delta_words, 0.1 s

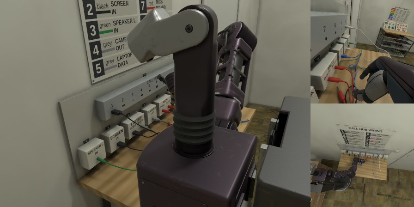R 72 415 959, -31 87 40, 76 -3 65, 15, tips 12 20 104, 13 58 105, 5 37 62, -8 34 56, -18 33 50. Base. Camera 1422, -2 40 92, 100 5 0

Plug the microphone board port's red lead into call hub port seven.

R right 1 open 1t500500500i500500500m501500500r500500500l500500500 B500500500
